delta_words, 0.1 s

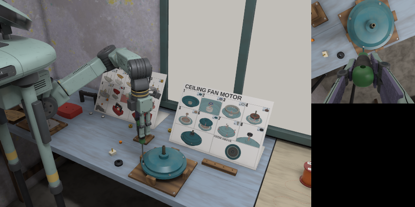R -62 561 847, 0 100 0, 57 0 -83, 31. Base. Camera 1569, -1 47 88, 100 2 0

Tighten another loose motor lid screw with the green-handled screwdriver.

R ccw 31 close 9 B500500500
